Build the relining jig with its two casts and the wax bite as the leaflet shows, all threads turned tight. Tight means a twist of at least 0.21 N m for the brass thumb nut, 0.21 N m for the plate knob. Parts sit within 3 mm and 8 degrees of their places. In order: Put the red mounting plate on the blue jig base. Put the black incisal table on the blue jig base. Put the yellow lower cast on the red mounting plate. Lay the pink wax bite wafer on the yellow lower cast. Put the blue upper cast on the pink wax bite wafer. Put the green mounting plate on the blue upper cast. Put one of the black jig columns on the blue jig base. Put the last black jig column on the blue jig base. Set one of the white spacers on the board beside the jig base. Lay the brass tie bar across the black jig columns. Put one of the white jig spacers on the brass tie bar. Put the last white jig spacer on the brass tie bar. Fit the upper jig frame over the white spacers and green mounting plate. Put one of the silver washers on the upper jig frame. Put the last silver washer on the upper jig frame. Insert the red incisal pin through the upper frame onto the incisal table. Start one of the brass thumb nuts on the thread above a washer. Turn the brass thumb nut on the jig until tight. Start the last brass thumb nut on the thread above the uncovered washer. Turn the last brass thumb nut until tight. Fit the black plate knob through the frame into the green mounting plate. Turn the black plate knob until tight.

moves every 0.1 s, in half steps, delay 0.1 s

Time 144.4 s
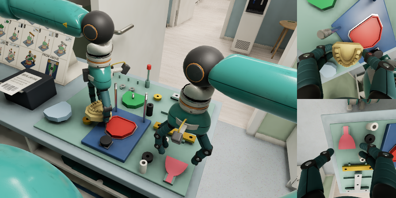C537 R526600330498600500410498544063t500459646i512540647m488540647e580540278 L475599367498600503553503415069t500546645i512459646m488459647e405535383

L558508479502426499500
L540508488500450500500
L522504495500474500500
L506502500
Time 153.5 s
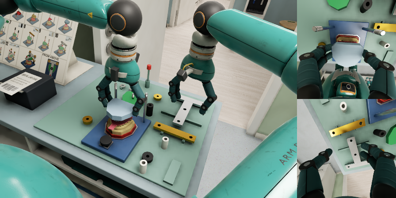C537 R536589367499600499424500565071t500455646i512543647m488543647e569537301 L488591362497600502591503458069t500546645i512460646m488460647e418530379

hold
L499506503
L499512503499498498500
L498516501
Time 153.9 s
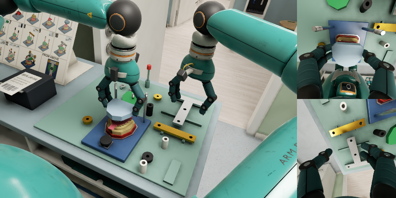C537 R536589367499600499424500565071t500455646i512543647m488543647e569537301 L488591362498600502591503458069t500546645i512460646m488460647e417530379

L498514501
hold
L500502500
hold
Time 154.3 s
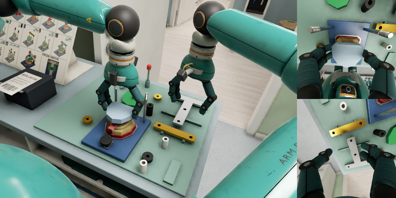C537 R536589367499600499424500565071t500455646i512543647m488543647e569537301 L488594362498600502591502459069t500545645i512460646m488460647e417531380

hold
Rt500508500i500492500m500492500 L500502500t500491499i500507499m500507499
Rt500512500i500488500m500488500 L500504500t500499500i500500501m500500501
Rt500512500i500488500m500488500 Lt500501500i500499500m500499500
Rt500512500i500488500m500488500 Lt500503500i500497500m500497500
Rt500503499i500497499m500498499 Lt500504500i500497500m500497500
